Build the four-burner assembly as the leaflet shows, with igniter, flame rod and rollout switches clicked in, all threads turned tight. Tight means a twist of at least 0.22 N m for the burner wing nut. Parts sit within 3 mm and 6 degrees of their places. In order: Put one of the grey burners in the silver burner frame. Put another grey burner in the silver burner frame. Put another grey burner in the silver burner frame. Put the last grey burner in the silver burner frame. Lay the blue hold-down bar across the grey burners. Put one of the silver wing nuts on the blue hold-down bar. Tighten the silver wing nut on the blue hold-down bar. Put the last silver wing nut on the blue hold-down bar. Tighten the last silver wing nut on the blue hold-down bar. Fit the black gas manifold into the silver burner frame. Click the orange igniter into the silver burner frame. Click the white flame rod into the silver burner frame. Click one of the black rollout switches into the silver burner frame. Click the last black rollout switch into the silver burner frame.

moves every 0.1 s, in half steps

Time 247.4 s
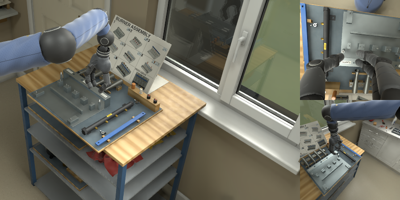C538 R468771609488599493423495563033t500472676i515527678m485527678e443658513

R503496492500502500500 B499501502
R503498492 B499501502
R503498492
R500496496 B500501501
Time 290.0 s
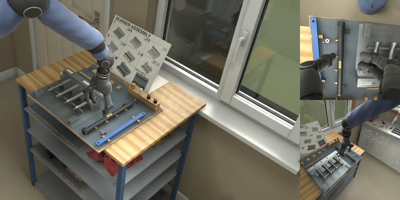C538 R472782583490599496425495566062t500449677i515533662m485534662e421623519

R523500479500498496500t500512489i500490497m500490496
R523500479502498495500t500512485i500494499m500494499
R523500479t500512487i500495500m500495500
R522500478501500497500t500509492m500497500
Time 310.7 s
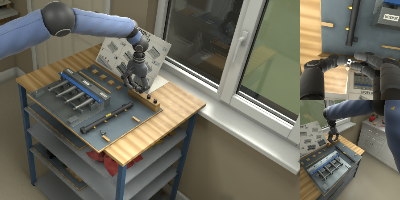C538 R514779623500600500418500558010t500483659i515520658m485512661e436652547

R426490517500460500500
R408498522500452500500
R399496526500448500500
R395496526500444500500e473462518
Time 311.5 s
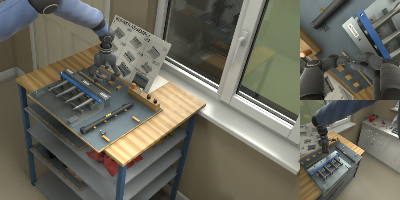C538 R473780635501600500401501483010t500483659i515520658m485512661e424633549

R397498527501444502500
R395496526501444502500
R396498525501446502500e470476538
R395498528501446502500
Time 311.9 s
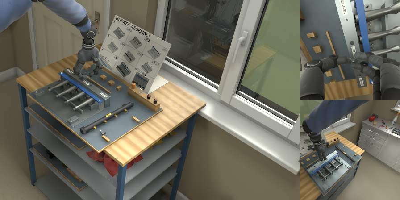C538 R454780640500600500414500449010t500483659i515520658m485512661e417626554

R395496528500444500500i500499500m500493496
R397496527500444500500
R396498525501446502500e493504521
R403498524501450502500e508514512
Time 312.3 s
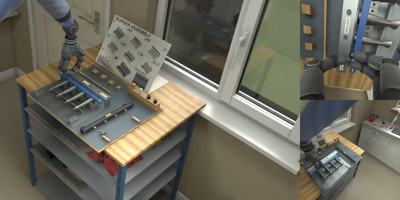C538 R429780648500600500446500416010t500483659i515519658m485512661e410621561

R416498520501454502500e518524509
R436500514501466502500e515522512
R460502509501478502500e507516514
R479500504
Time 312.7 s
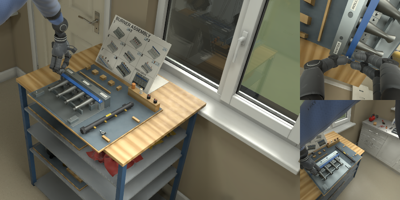C538 R418781651500600500466500406010t500483659i515519658m485512661e412623563

hold
hold
hold
hold
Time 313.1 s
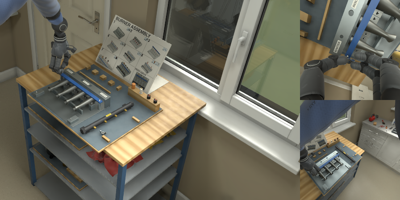C538 R417781651500600500466500406010t500483659i515519658m485512661e412623563

hold
hold
R501506502
R504514504
R504516504
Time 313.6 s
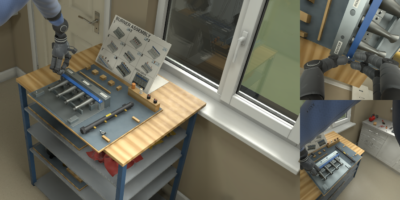C538 R418783652500600500466500406010t500483659i515519658m485512661e412624564

R502512499
R499508498
R498506496
hold
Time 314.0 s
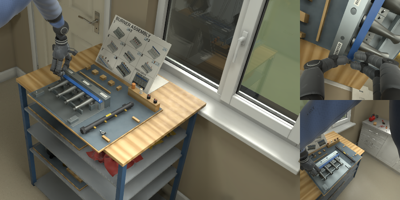C538 R418786652500600500466500406010t500483659i515519658m485512660e413626565

hold
R499498498
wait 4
R499492498t500502499m500496498
R499484498499496498500t500499500m500499500
R499472498499484498500t500498500i500502500m500502500
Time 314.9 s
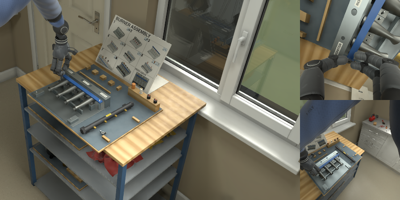C538 R419784652500600500468500405010t500483659i515519658m485512661e412625565

R496466500500466500500t500499500i500501500m500500499e495492498
R490476503500440500500t500498500i500502500m500503500e488490508
R487488506500416500500t500498500i500501501m500506500
R489496505500404500500i500499501m500506500
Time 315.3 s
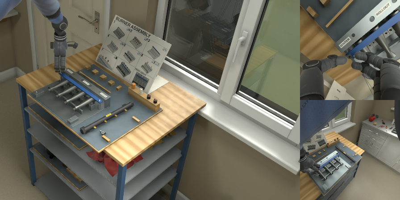C538 R417781653500600500508500400015t500481659i515521658m485515661e408621567

R495496503500400500500i500497502
R496496497500400500500
R498496496500402500500e458480532
R498496496500400500500
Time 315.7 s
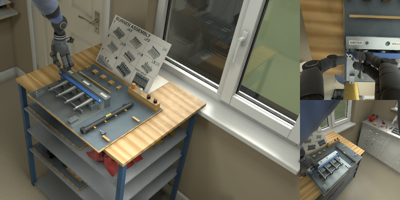C538 R417781654500600499579499438016t500480659i515518660m485519660e399615572

R498500496500400500500
R496510497501402502500i500501500
R498522496501410502500t500505500i500495500m500495500
R499520498502442499500t500506500
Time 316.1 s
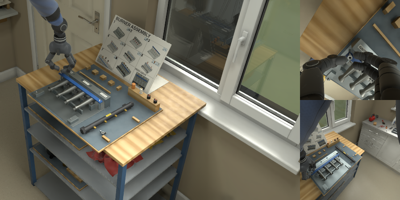C538 R417784653500600499600500502012t500482659i515516661m485517660e391613580

R499512498502478499500i500495500m500495500e513518512
Rt500504500i500494500m500494500e522516500
Ri500495500m500495500
Rt500503501i500494500m500494500
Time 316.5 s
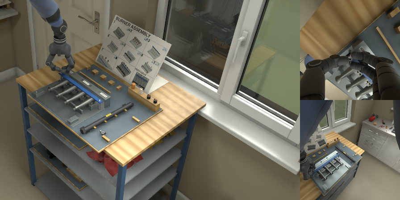C538 R416785654500600500600500506002t500486658i515511661m485511661e392613580

Rt500502498i500497498m500497498
R499502498t500509494i500491494m500492495
Rt500514489i500486490m500487490
R496498497500508500500t500515490i500485491m500486491
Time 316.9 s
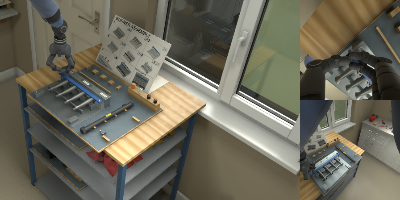C538 R417785654500600500600500506000t500489656i515509659m485508659e392614580

R498496496500544500500t500517490i500484491m500485492
R498496496500582500500
R498498496499600498500m500485491
R496498497499606498500t500516489i500483490
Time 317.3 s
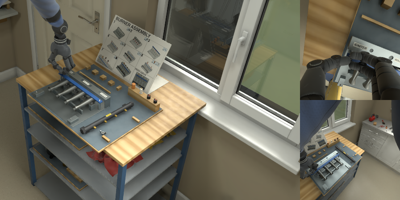C538 R417785654499600500591500458000t500490657i515509660m485508660e399617575

R496500497499606498500
R497498499500604500500e545536482
R497498499500604500500
R496500500499604498500
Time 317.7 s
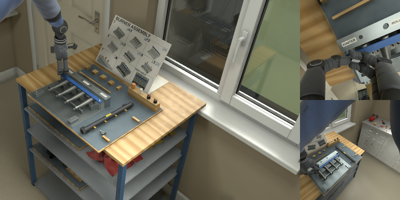C538 R417785653499600500536500407000t500490657i515509660m485508660e409623569

R496500500499604498500
R496498502500604500500
R498500501500606500500e539542489
R498500501498606501500
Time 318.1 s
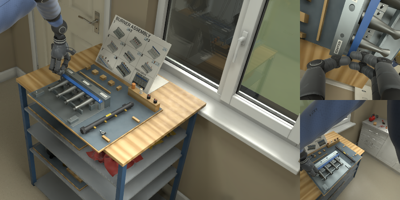C538 R417785653500600501453501412000t500490657i515509660m485508660e417630563

R499500503498604501500
R499500503500604500500
R499500503500606500500
R499500503501606502500e532544493
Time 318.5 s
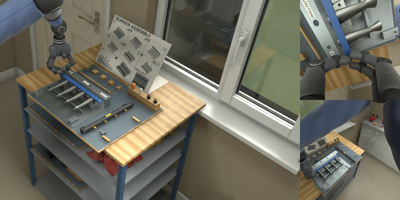C538 R416785653501600500405501469000t500490657i515509660m485508660e425639560

R501500502501604502500
R501500502498604501500
R501500502499604503500
R501500502501604502500
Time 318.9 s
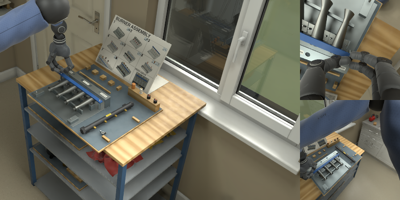C538 R416785653500600500410500543000t500490657i515509660m485508660e431647557

R503500501500600500500
R503500501500600500500e522542495
R503500501500600500500
R502500499503602501500
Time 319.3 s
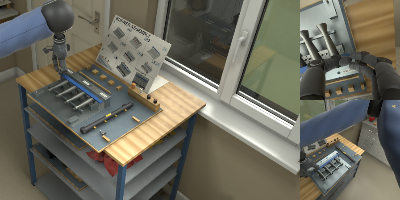C538 R416785654500600499462501592000t500490657i515509660m485508660e435654555

R504500498503600501500
R503500496500600500500e518538495
R503500496500600500500
R501500497500600500500
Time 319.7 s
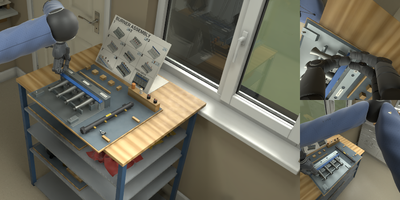C538 R416785654500600499533501594000t500490657i515509660m485508660e439662554

R503500496502602499500
R502500495502602499500
R500500496502576499500
R500500496500536500500
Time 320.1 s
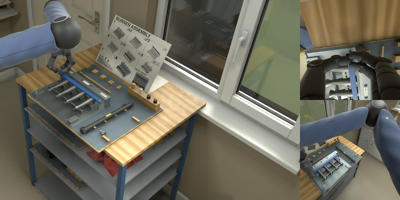C538 R416785654500600500581500559000t500490657i515509660m485508660e442669552

hold
hold
R499494494t500512492i500488493m500490494e495486503
R499488494501498497500t500504498i500496498m500497498e488470504
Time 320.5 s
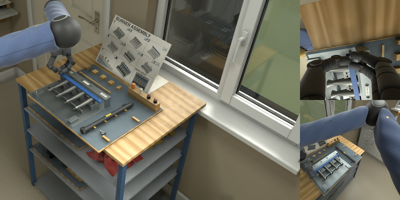C538 R417785654499600500582501558000t500490658i515509660m485507660e441667552

R499476494501484497500t500499500i500501500m500501500e481454503
R499466494502466499500e482456500
R497470495502438499500t500498499i500501499m500502500
R497488499500416500500t500495500i500504499m500506500
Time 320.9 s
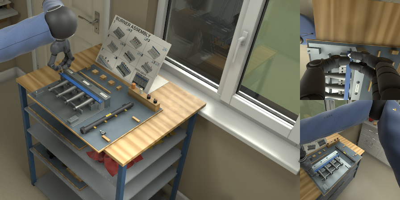C538 R416781653500600500558500582000t500488657i515510660m485509659e438658552

R500498500499404498500t500492501i500508500m500510500
R500498500500400500500t500493501
R498496496500400500500t500495501e484470508
R498496496500398500500i500502500
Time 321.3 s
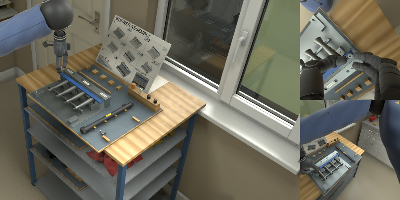C538 R417781654500600499487501599014t500481658i515518660m485518660e434651554

R499494498502398499500
R499496498500400500500e479468511
R498496496500400500500
R496496497500398500500
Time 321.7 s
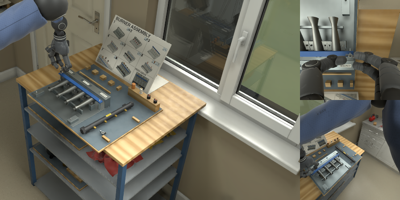C538 R417781654500600500429501571016t500480658i515518660m485518660e429643556

R499496498500398500500e474468515
R499498498500398500500
R496496497500400500500e471468519
R497496499500400500500
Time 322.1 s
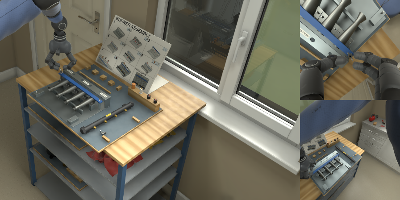C538 R417781654500600499400500494016t500480658i515518660m485518660e422635559

R499496498500398500500
R499496498501398502500e468470521
R498496496503398501500
R498496496502398499500
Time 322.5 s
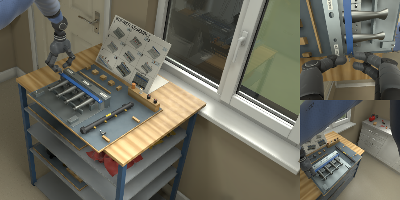C538 R417781654500600500432500427016t500480658i515518660m485518660e415627563

R498496496500398500500
R497496499500400500500
R497496499502398499500e462474530
R499496498502396499500
